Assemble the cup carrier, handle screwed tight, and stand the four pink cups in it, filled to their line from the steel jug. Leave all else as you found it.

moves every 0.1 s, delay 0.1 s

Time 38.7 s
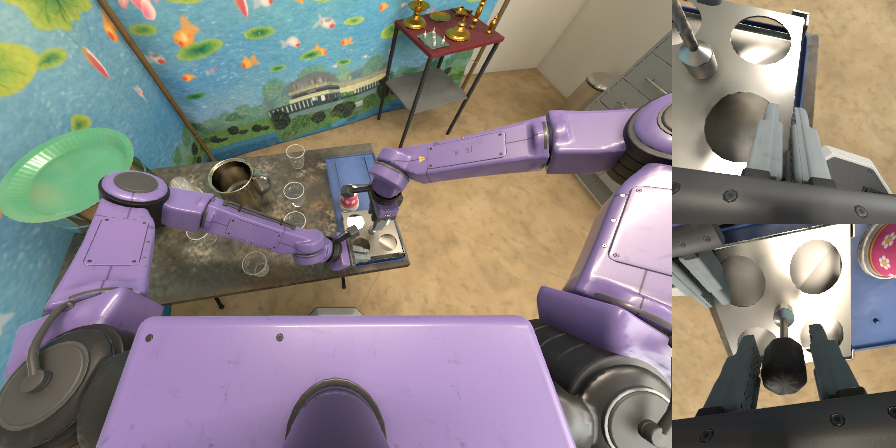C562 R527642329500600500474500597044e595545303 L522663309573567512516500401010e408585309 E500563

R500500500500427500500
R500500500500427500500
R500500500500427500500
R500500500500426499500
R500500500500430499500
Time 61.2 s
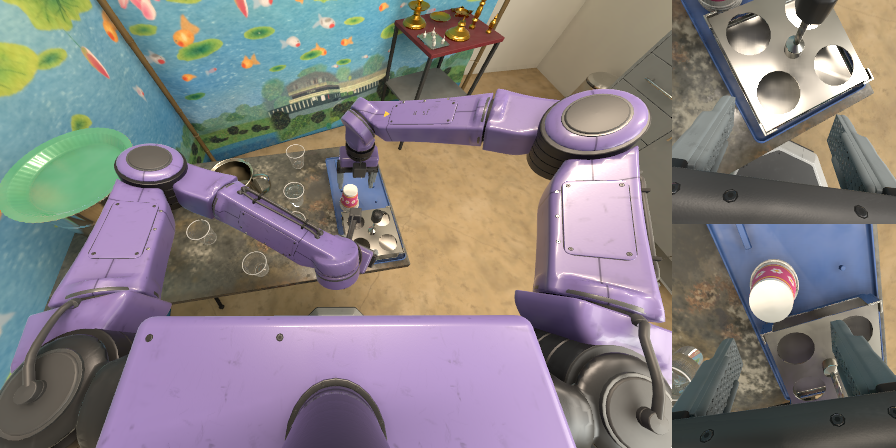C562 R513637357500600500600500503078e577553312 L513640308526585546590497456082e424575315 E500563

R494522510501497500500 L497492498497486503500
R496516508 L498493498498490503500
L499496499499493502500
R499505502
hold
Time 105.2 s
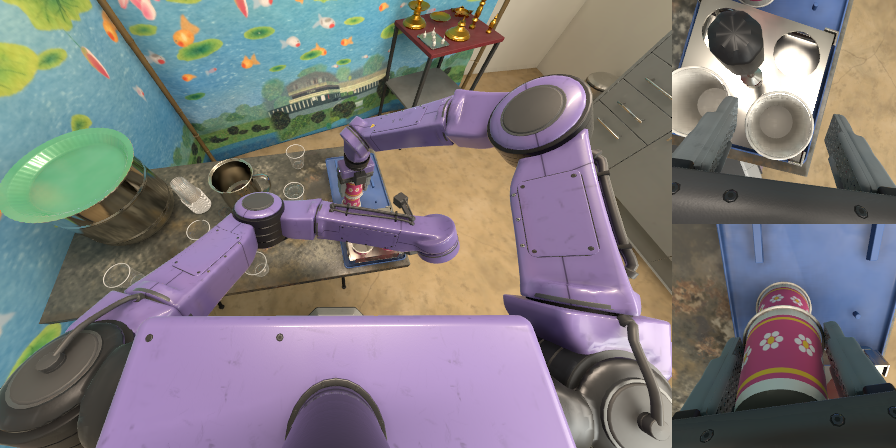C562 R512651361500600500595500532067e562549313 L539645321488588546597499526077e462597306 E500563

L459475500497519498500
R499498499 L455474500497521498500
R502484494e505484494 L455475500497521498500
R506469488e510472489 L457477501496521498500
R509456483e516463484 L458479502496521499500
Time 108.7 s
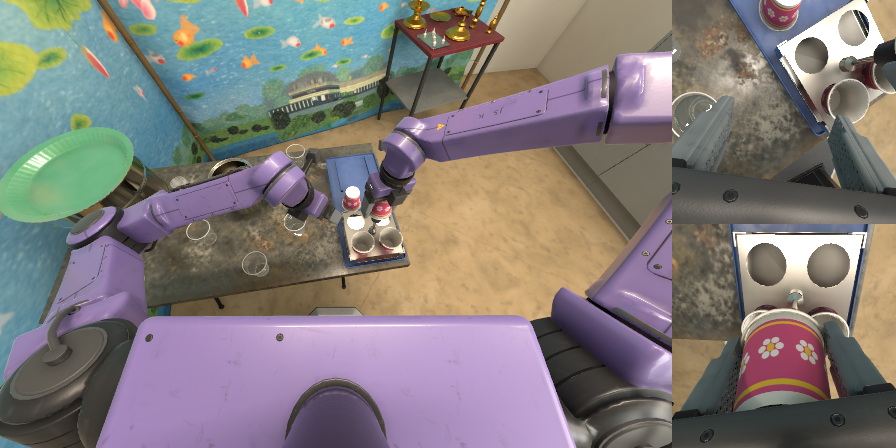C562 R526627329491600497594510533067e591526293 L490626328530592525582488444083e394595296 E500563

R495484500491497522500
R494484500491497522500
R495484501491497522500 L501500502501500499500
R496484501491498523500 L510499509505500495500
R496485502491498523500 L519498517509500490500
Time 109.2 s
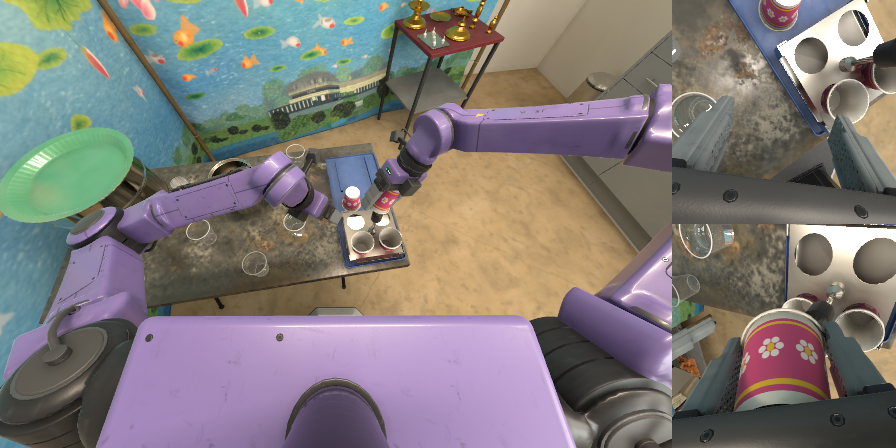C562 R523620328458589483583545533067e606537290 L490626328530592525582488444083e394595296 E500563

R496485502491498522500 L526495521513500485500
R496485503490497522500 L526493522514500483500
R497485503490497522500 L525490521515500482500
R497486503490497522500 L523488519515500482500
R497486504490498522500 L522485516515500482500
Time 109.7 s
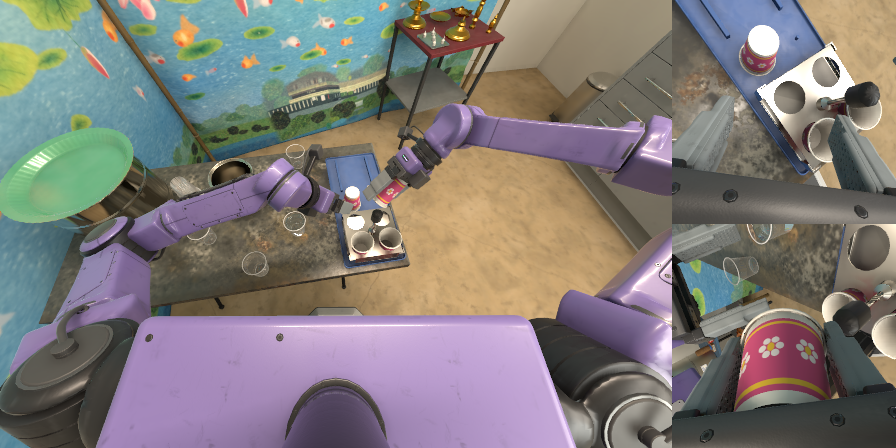C562 R522614329434568470563573528067e613549288 L499624335546580538579482441083e395602293 E500563

R498486505490498522500 L520483513515500482500
R498486506490498522500 L517480510515500482500e501522481
R498487506490497522500 L515479508515500482500
R499488506489497522500 L513477505515500482500
R499488507489497521500 L512476504515500482500
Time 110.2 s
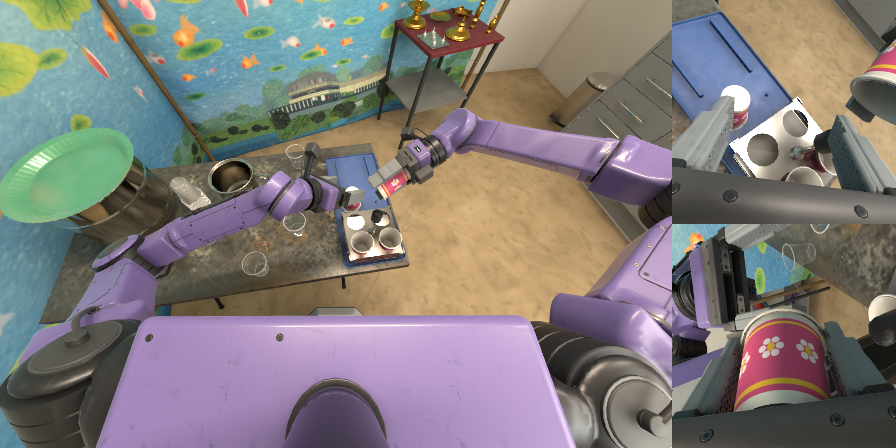C562 R521608331418540460536592518067e614558290 L507618341564556553574476437083e395610287 E500563

R500488508489498521500 L511475501515500482500
R500489508489498521500e492527511 L511475500515500482500
R500490509488497521500e490530511 L511475498515500482500e504517485
R501491509488497521500e489533510 L512475497515500482500e513526476
R501491511488497521500e487533510 L513475497515500482500e519529473
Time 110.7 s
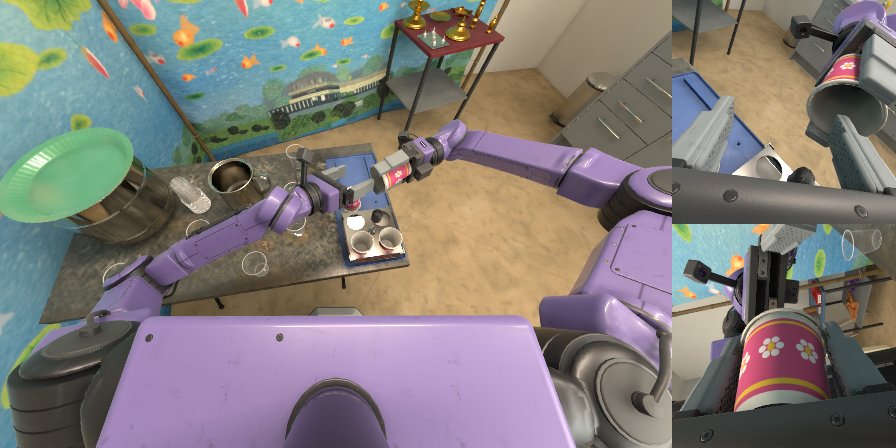C562 R521603335412507453506600503067e611568295 L512607342574526561567472431083e396618279 E500563

R502492511488498521500 L514477496514500482500
R502492511488498521500 L515478495515499483500
R503493511488498520500 L515480495514500483500
R502496509492498514500 L511486496510500488500
R501498505495499508500
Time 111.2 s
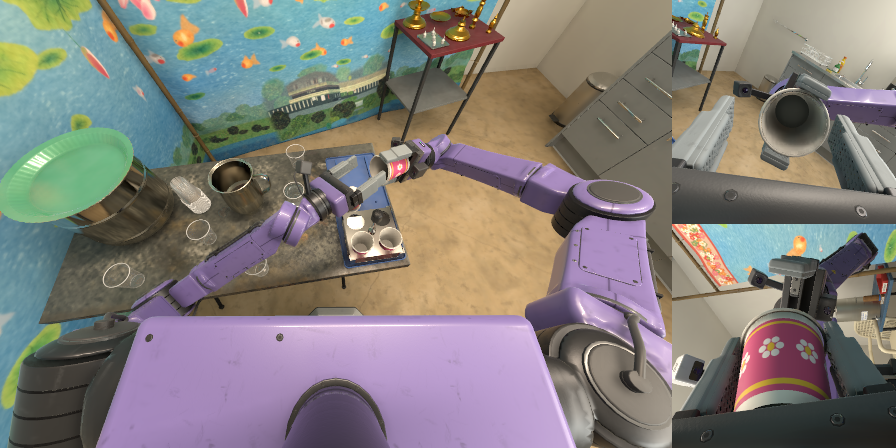C562 R522600339417473451477596486067e605580299 L518598340577494564560471425083e406630268 E500563

L502498499
hold
hold
hold
L508503505
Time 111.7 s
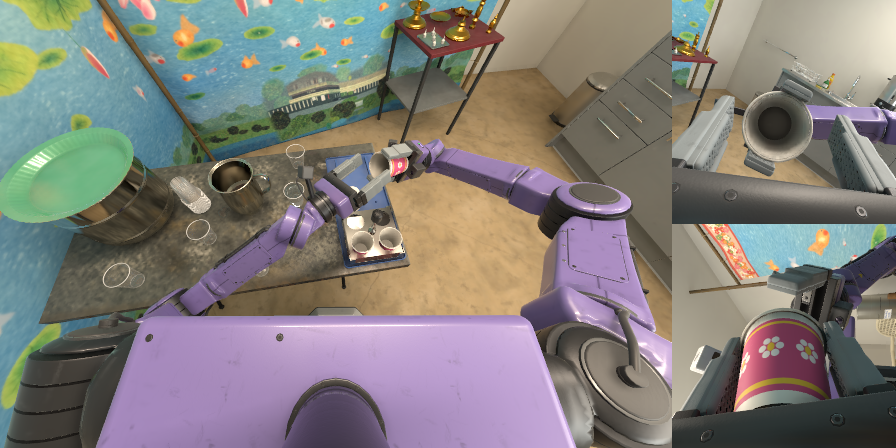C562 R522599340420465452470594482067e603583300 L520596339577487563558471424083e409633266 E500563

L515506510
L522509514499501501500
L522510515
L516507510
L508504505
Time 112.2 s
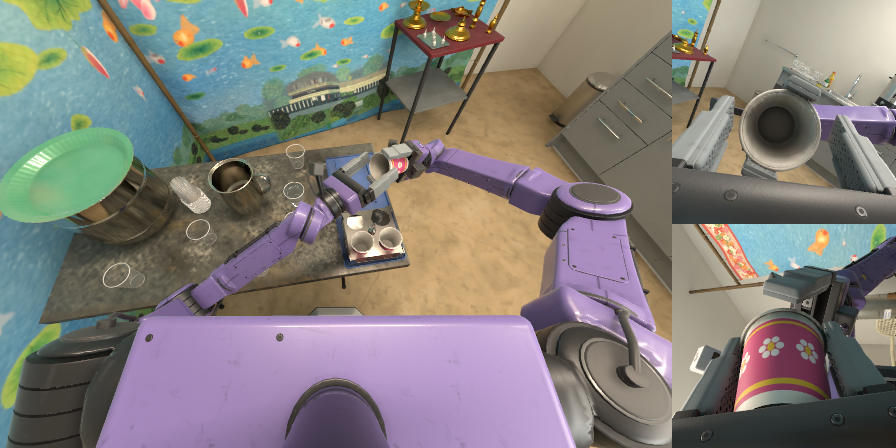C562 R522599340420465452470594482067e603583300 L525598343577488562557471424083e414633269 E500563

hold
L500500500
hold
L500500500500500500497
L500500500
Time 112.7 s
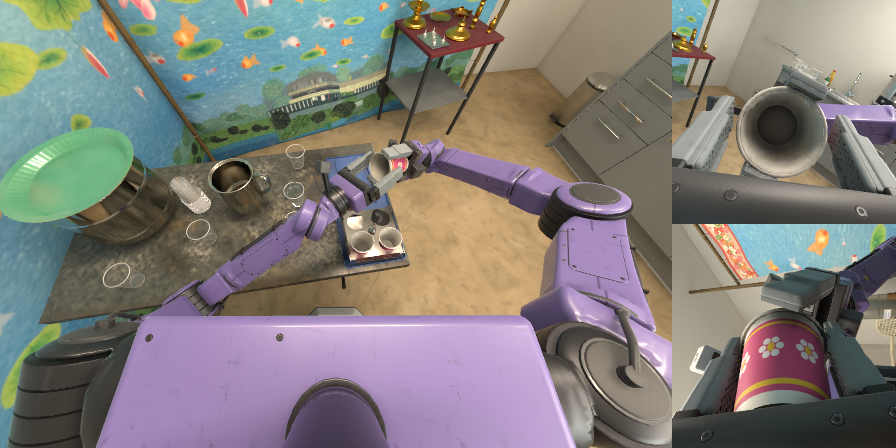C562 R522599340420465451470594482067e603583300 L528599344577488562557471423083e417633270 E500563

L500500500500500500497
hold
L500500500500500500497
hold
L500500500500500500497
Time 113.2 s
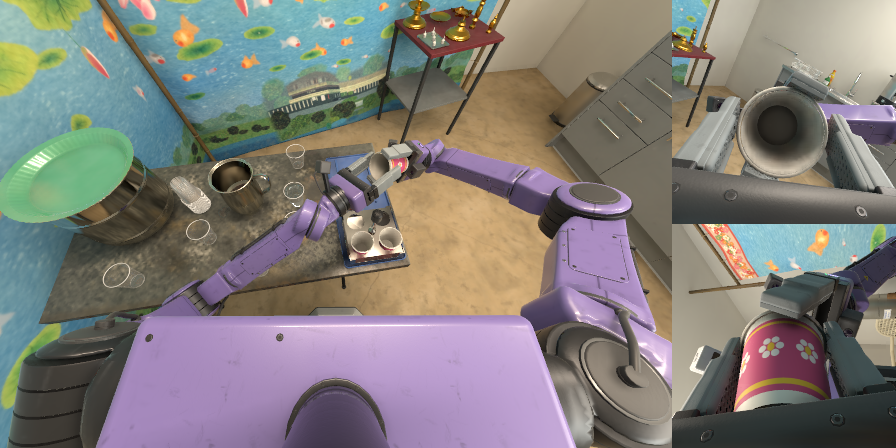C562 R522599340420465451470594482067e603583300 L528599345577488562557471423074e417633270 E500563

hold
L500500500500500500497
hold
L500500499500500500497
hold
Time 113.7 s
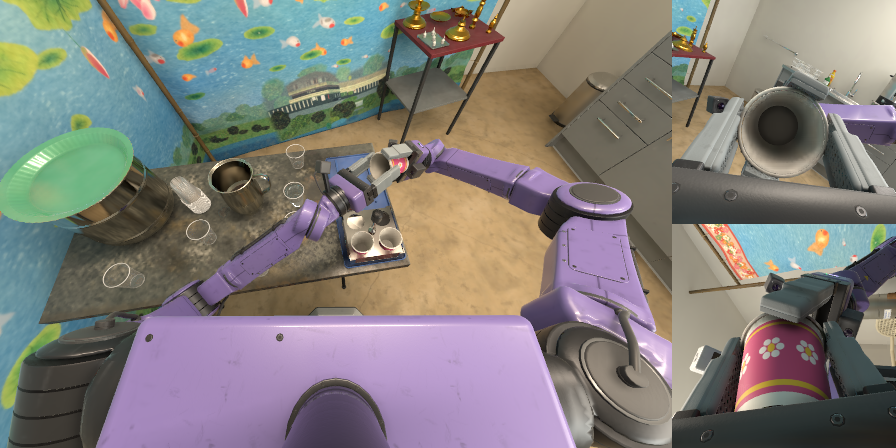C562 R522599340420465451470594482067e603583300 L528599345577488562557471424068e416633270 E500563

hold
L500499500500500500496
L500499500500501500509
L500499500500501500497
hold
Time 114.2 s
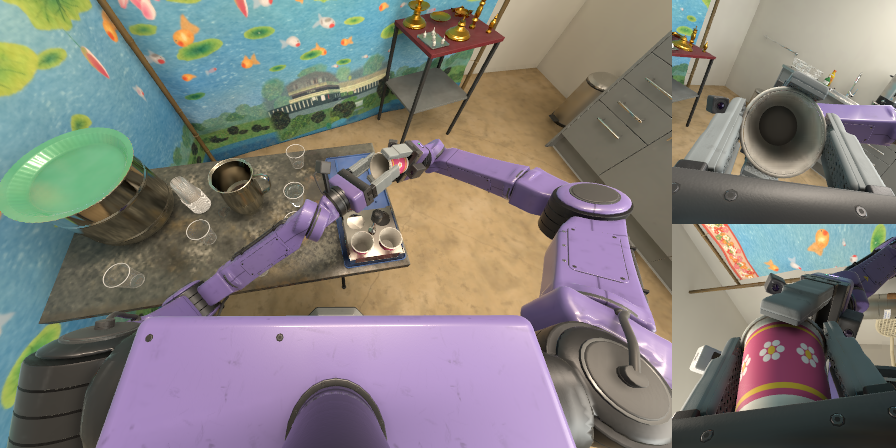C562 R522599340420465451470594482067e603583300 L528599344577488562557470424065e417633270 E500563

hold
R500500500500500500510 L500500500500500500496
L500500500500500500509
L500500500500500500497
hold
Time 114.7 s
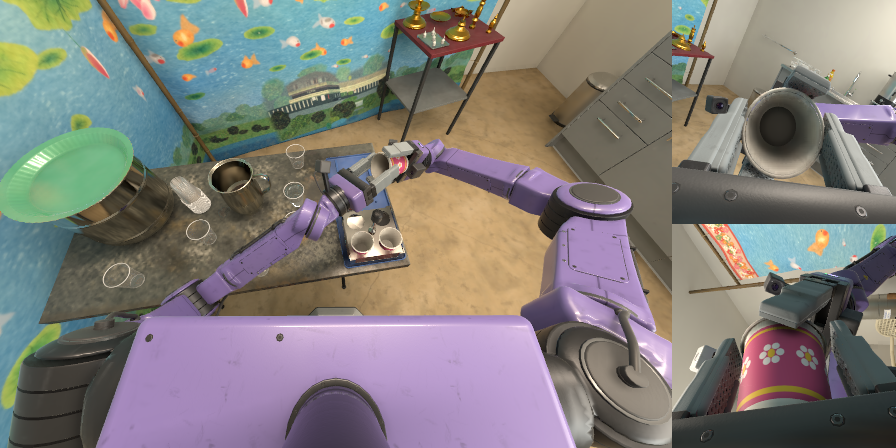C562 R522599340420465452470594482077e603583300 L528599344578488562557470423062e416633271 E500563

hold
hold
hold
hold
hold
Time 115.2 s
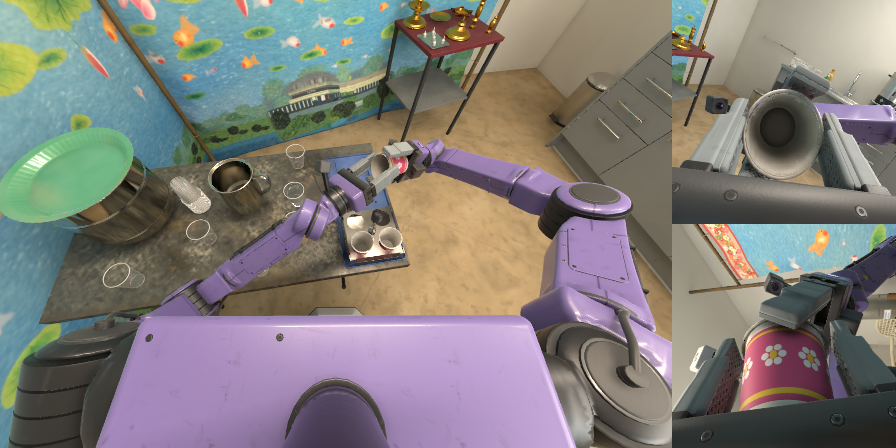C562 R522599340420465452470594482077e603583300 L528599344578488562557470423061e416633271 E500563

R509504505500500500503
R519508511 L498500499
R527512516 L491497495
R529511518500500499497 L483493490
R523504517497505496500 L477490486
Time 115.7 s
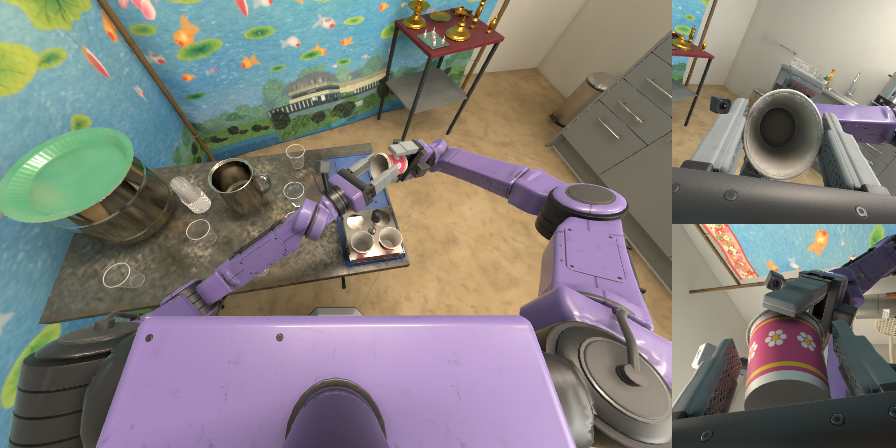C562 R527601343420465452470594482080e602584301 L527599344578488562557470423060e415633270 E500563

R517496516494510492500 L475490484500500501500
R513490515491515489497 L482498488499503506500
R512487515490516488500e530486477 L491508494498507513500
R512487516489517487497e531490473 L498516500498510518500
R512488517489517487500e529493472 L499520503497510520500
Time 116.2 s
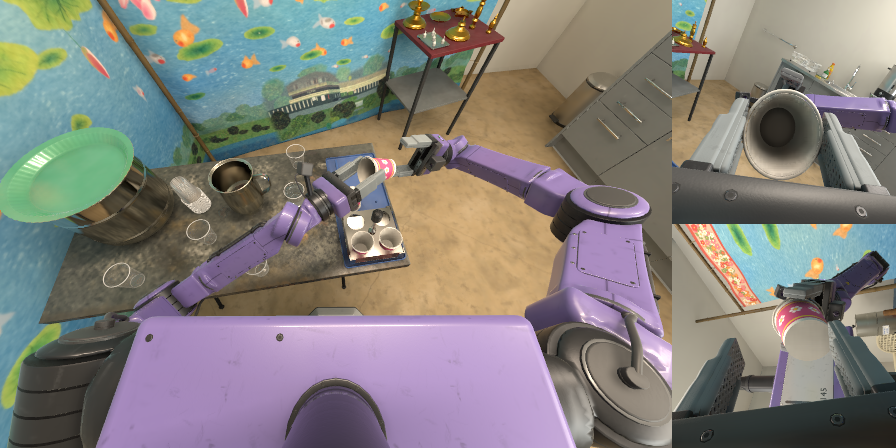C562 R535600350411471465478595478074e608581297 L519597339580493560556473422060e404628271 E500563

R512488517490517487500e527494471 L498521503497510520500
R512487516490517487500e524495472 L498521501496510520500
R512487516490517487500e522495471 L497521501497511520500
R513487516490518488500e520492473 L497521501496511521500
R514488516490518488500e518491474 L497521502496511521500
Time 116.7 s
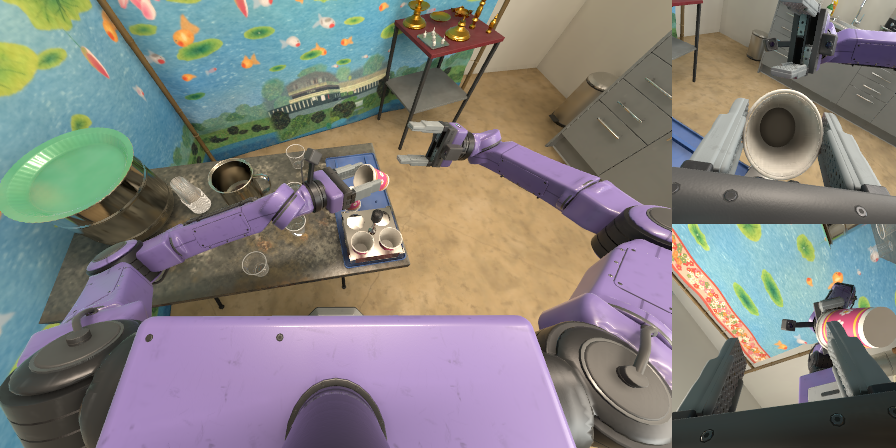C562 R539595357401485491489594468071e619579285 L519606340586519547550484415060e393608287 E500563

R514488516490517488500e516491474 L497521502496511521500
R514488515490517487500e513493478 L497520501497511520500
R514488515489517487500 L496520501497511520500
R514489515489517487500 L496520500496511520500
R515488515490517487500 L496520500496511521500
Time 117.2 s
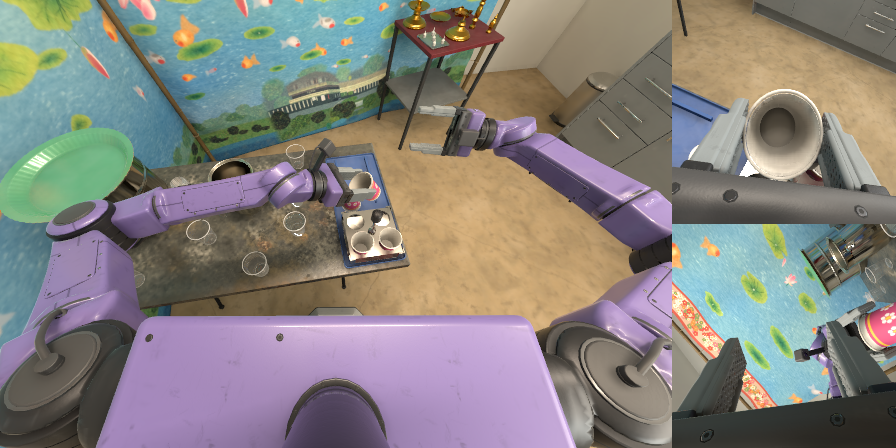C562 R544591362401502514495590458071e625575275 L518614340583543534541493409060e392588297 E500563

R515489515490517487500 L496520500496511521500
R516489514490517488500 L496520501497511521500
R515489513491516489500 L496521500497511520500
R513490512492514490500 L496523499497511520500
R510492510493511492500 L497529498496510520500
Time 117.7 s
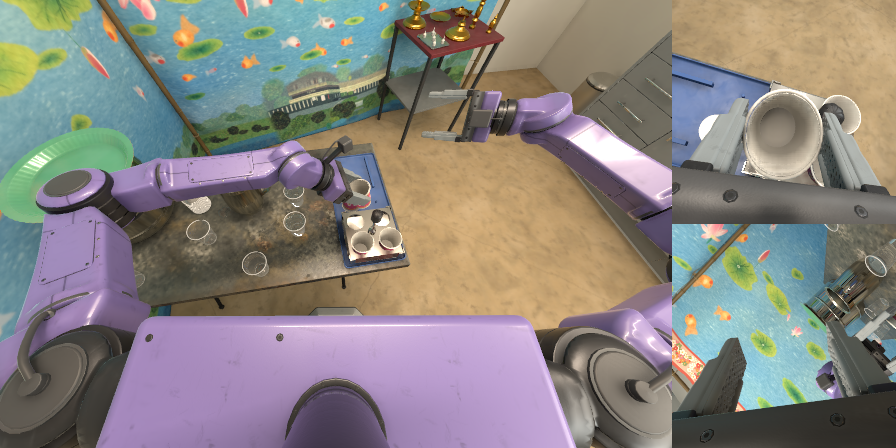C562 R551586369411525537500583444071e628569269 L516623341570569518526499403060e398577305 E500563

R508494507495508494500 L499535497497510520500
R505497504497505497500 L503539495497508516500
L506539494498506512500
L507533493499504507500
L505526494500502505500
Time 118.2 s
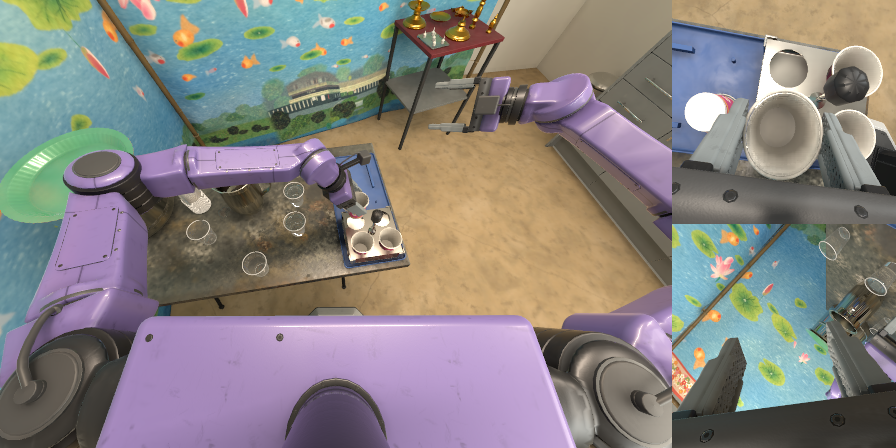C562 R554584372418534545499579439071e628567268 L516637339552585507513500401060e409574310 E500563

L503515496500501502500
hold
hold
hold
hold
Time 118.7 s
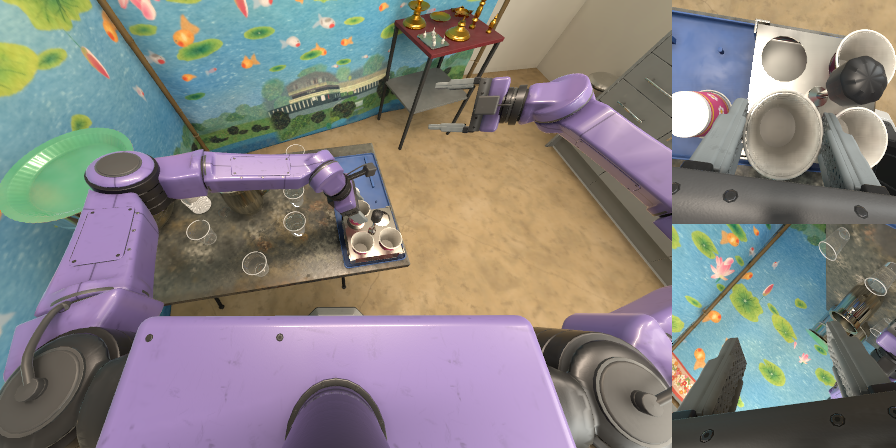C562 R554584372418534545499579439071e628567268 L517644338549587505511500401060e412576312 E500563

L499508501499498501500
L499517501499496502500e504510500
L499526501
L499529500
L499524500
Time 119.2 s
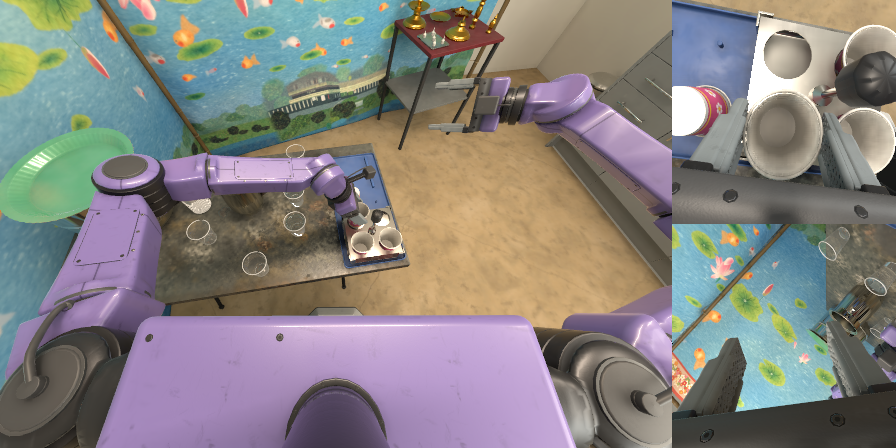C562 R554584372418534545499579439071e628567268 L517647338547588506514499401060e414579312 E500563

L499517500
L500510500500500500500
L500506500
hold
L500501500500500500517
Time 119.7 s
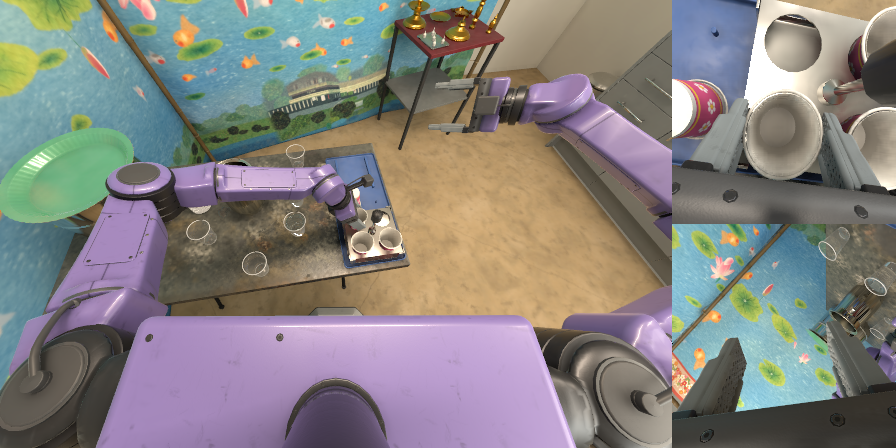C562 R554584372418534545499579439071e628567268 L517656338547588506515499401060e415583311 E500563

hold
hold
hold
L500498499
L498490499
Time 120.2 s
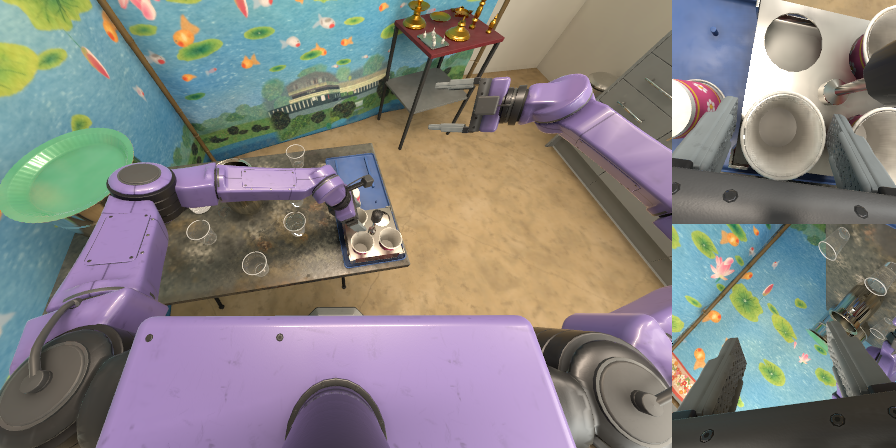C562 R554584372418534545499579439071e628567268 L517656338547588506515499401077e415583311 E500563

L496479499
L495471500
L495469500500499500497
L496477504500492500496
L497486508501485499500
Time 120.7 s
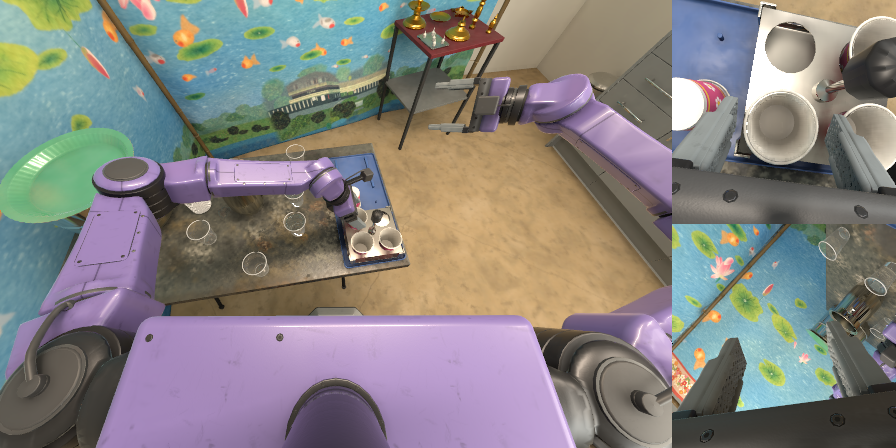C562 R554584372418534545499579439071e628567268 L516648338547588506515499401075e412578311 E500563

L498494513502479498497
L498496514502476498500
L498497515502475498497
L498497514502475498500
L498497514502476498497
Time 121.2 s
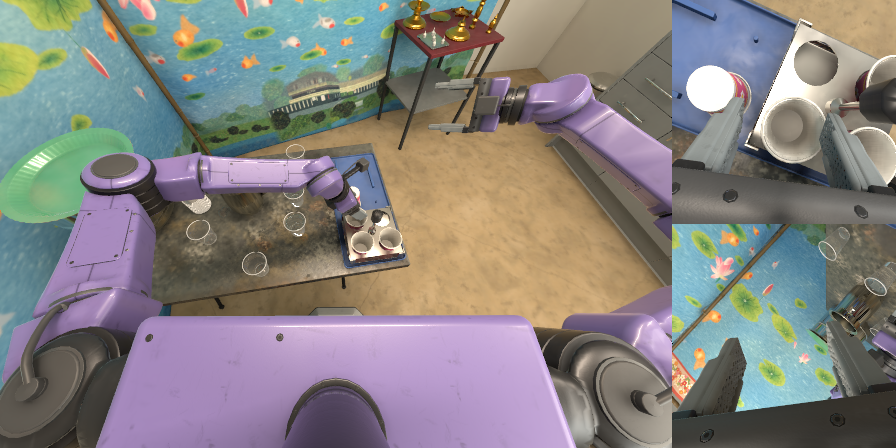C562 R554584372418534545499579439071e628567268 L515644343545587520541500409067e411577311 E500563

L497497514502476498500
L497497514502476498500
L497497514503475498500
L497497513503475498500e510504503
L496497513503475498500e511504503
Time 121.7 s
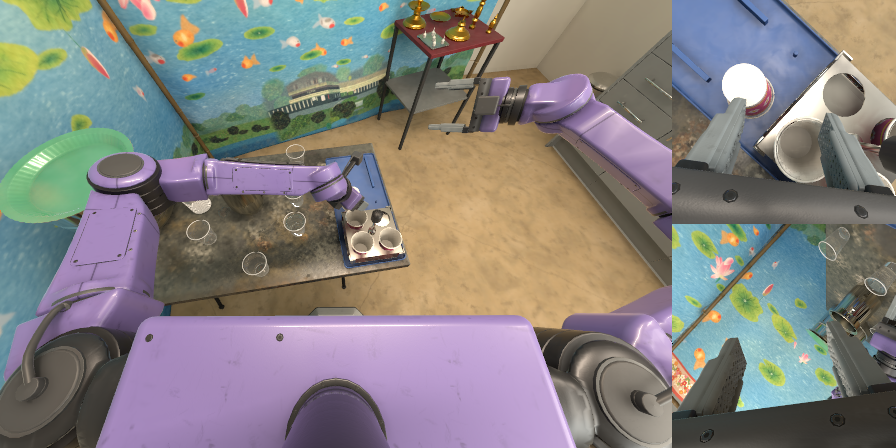C562 R554584372418534545499579439071e628567268 L514643349537585537570501428064e413577312 E500563

L496496513502476498500e511503503
L496496513502476498500
L496497512502477499500
R500500500 L497498511502480499500
L497498509501484499500
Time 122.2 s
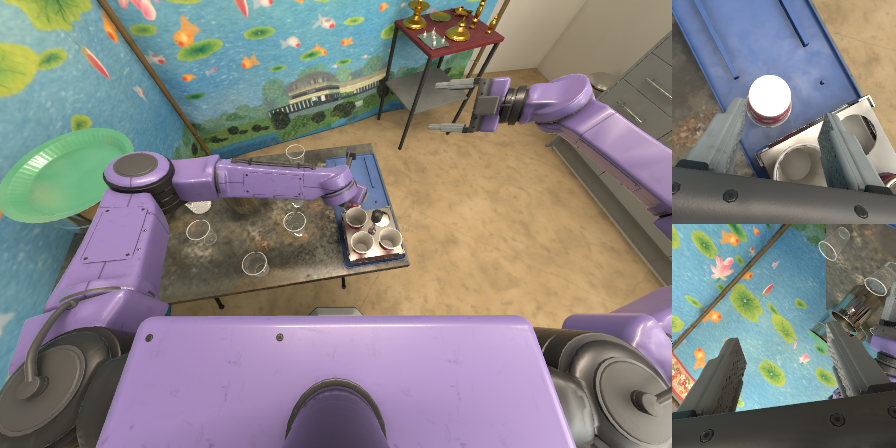C562 R554584372418534545499579439071e628567268 L512642354524583551590500457064e418578313 E500563

L498498506501488499500
hold
hold
hold
hold
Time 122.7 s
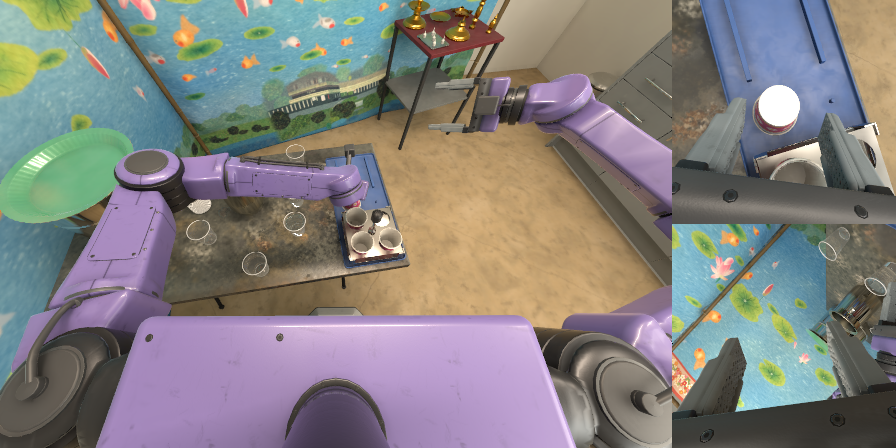C562 R554584372418534545499579439071e628567268 L511641356516582555596500472064e421578314 E500563

L501511506
L501522511
L502531515
L502532515
L502528513
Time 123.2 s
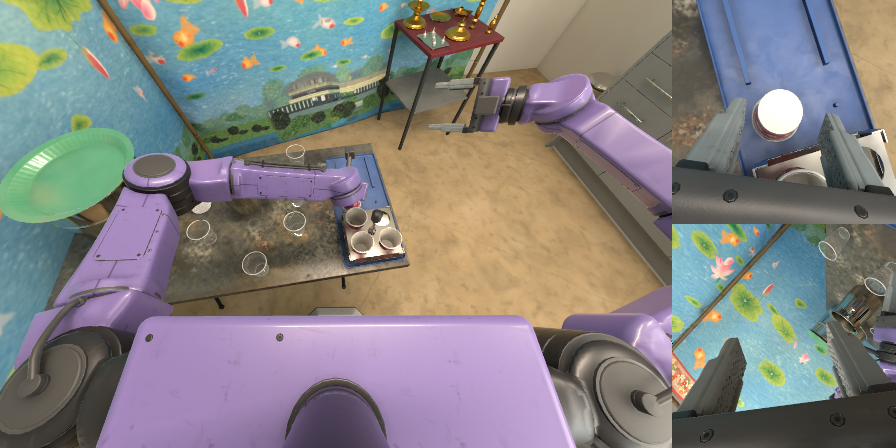C562 R554584372418534545499579439071e628567268 L512646359516582555596500472064e423581314 E500563

L502524511
L502520509
L503518508
L502512506
hold
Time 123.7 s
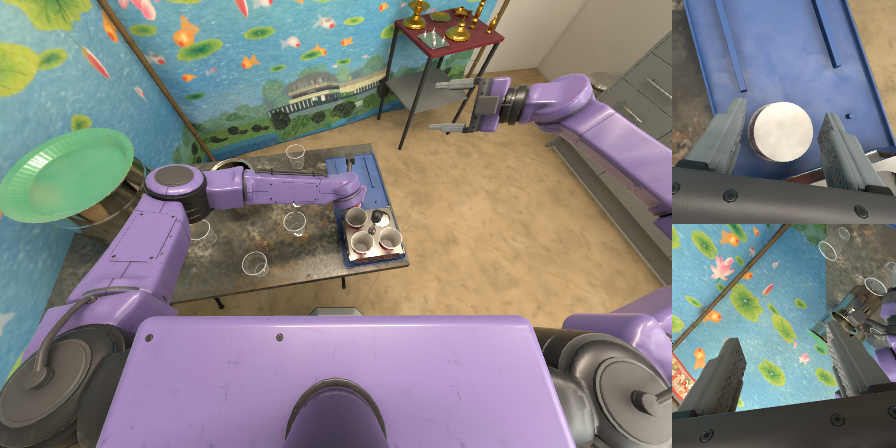C562 R554584372418534545499579439071e628567268 L513657364516582555596500472064e426587313 E500563

hold
hold
L500500499500500500497
L500500500500500500496
hold
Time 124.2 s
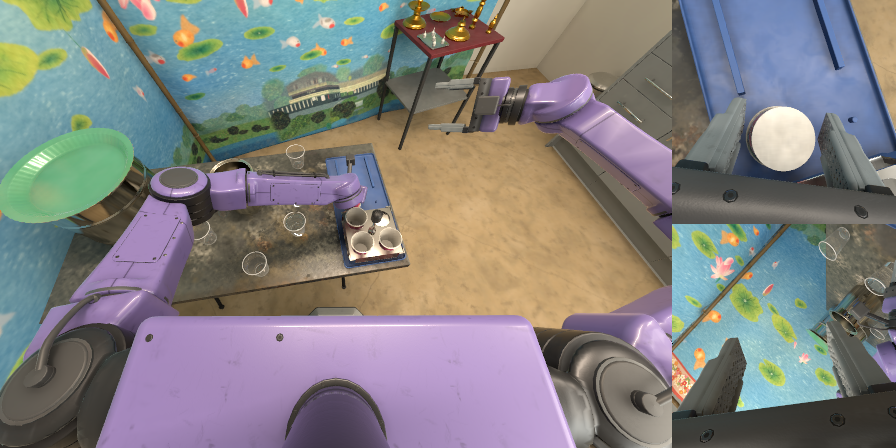C562 R554584372418534545499579439071e628567268 L513658365516582555596500472061e427587313 E500563

L500500500500500500497
hold
L500500499500500500497
hold
L500500500500500500497
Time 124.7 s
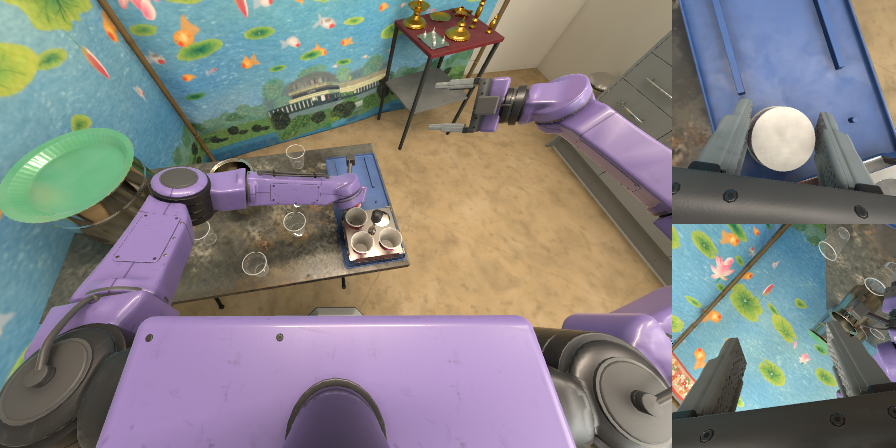C562 R554584372418534545499579439071e628567268 L513658365516582555596500472054e427587313 E500563

hold
L500500500500500500497
hold
hold
hold
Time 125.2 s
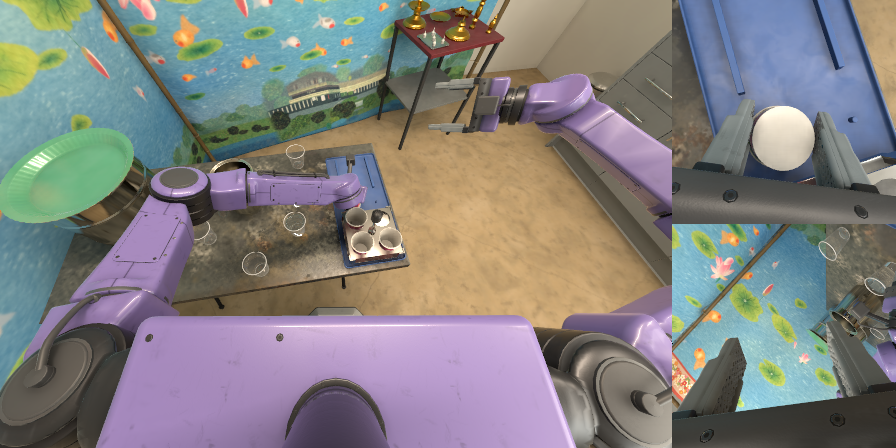C562 R554584372418534545499579439071e628567268 L513658365516582555596500472050e427587313 E500563

hold
hold
L499500500500500500497
L499500500500500500496
L499500500500500500508
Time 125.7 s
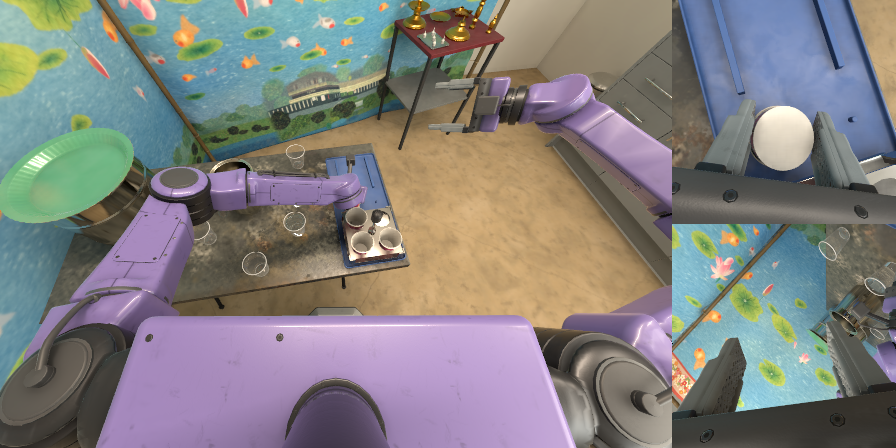C562 R554584372418534545499579439071e628567268 L513658365516582555596500472049e427587313 E500563

L500500500
L500500500500500500508
hold
hold
hold
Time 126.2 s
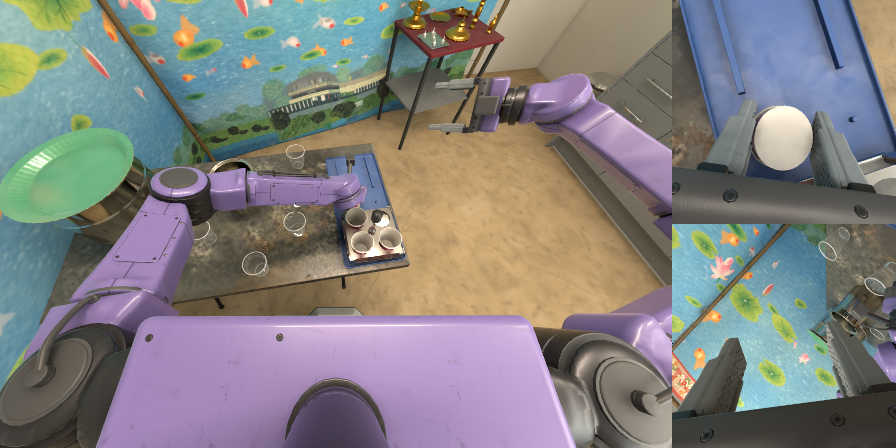C562 R554584372418534545499579439071e628567268 L513658365516582555596500472047e427587313 E500563

hold
L500490500
L500480500
L500472500
L500470500499499499508
